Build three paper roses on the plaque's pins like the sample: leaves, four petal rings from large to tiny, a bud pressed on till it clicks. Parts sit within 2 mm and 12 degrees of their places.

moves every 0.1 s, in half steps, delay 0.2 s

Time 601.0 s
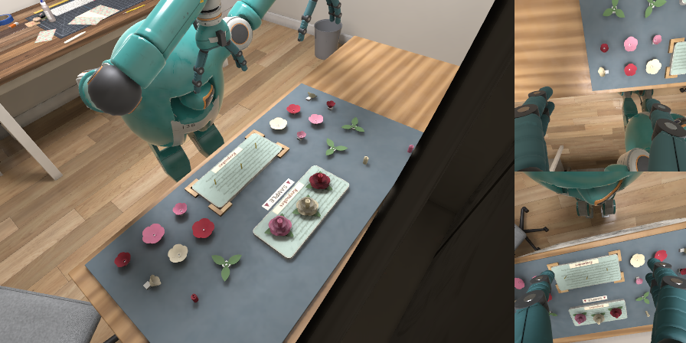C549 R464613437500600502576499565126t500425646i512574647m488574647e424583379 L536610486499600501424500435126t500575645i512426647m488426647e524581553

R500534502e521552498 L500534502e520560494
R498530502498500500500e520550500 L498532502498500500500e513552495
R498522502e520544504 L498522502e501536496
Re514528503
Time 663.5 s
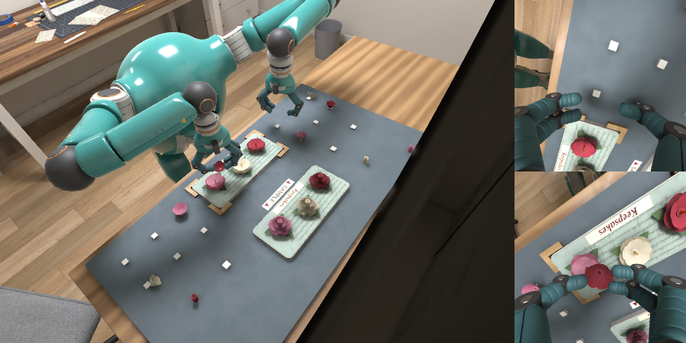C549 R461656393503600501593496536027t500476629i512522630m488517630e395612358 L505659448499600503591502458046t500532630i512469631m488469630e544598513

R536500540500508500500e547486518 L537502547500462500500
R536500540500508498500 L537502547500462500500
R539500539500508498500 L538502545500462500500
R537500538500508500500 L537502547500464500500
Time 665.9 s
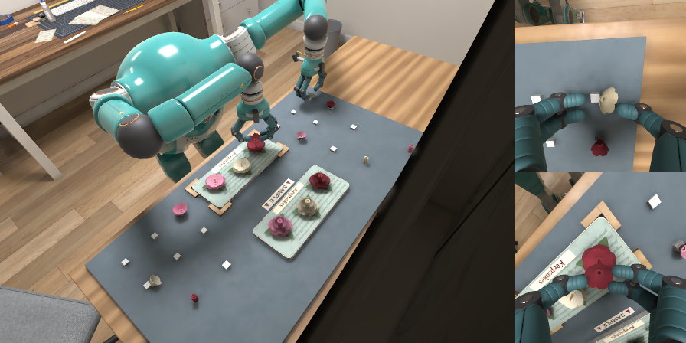C549 R485658421499600498598501519027t500476629i512522630m488517630e429607374 L533669483499600499573501569037t500528630i512475631m488474630e534617558

R500510502500500502500 Li500505500m500505500
R500508502 Lt500497500i500505500m500505500
R500508500 Lt500497500i500505500m500505500
R500512500 Lt500496500i500505500m500505501
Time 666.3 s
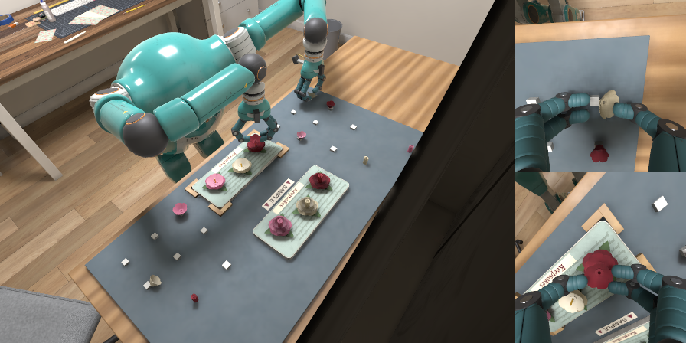C549 R485660422497600497598504519027t500476629i512522630m488517630e431608375 L533670483499600499573501569027t500524630i512480631m488480630e534617558

R500514500 Lt500496500i500505500m500505501
Lt500496500i500505500m500505500
Lt500496500i500505500m500506500
R500500500 Lt500495500i500505500m500506500
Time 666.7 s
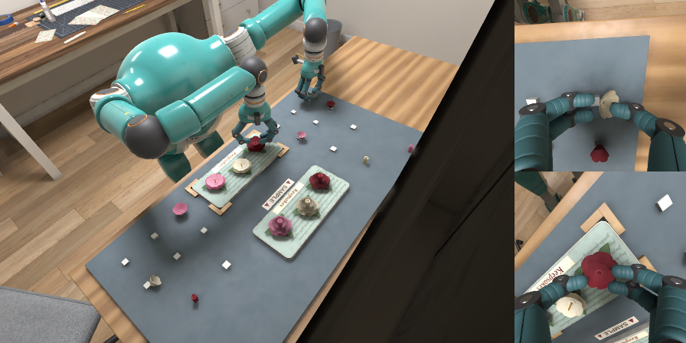C549 R485663422496600497598504519027t500476629i512522630m488517630e431609375 L533670483499600499573501569017t500520630i512486631m488485631e534617558

Lt500495500i500505500m500505500
Lt500495500i500505500m500506500
Lt500495499i500505499
Lt500495499
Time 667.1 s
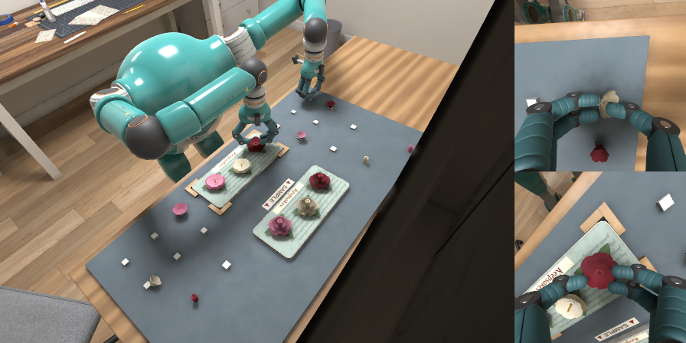C549 R485663422496600497598504519027t500476629i512522630m488517630e431609375 L533670483499600499573501569006t500515630i512491631m488492631e534617558

Lt500495500i500502500
Lt500495500
Lt500500499i500501499m500502498
Rt500501500 L500498500
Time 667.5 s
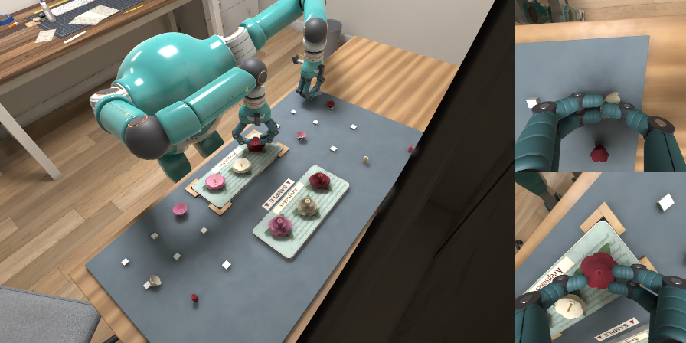C549 R485663422496600497598504519027t500476629i512522630m488517630e431609375 L533670483499600499573501569000t500510630i512496630m488495631e534617558

R500504500m500499500 L500488500
R500506500t500499500i500501500m500501500 L500476498t500499499i500502499m500502499
Rt500498500i500503500m500503500 L501470494500506500500
R500498500t500496500i500504500m500504500 L504468489502516498500
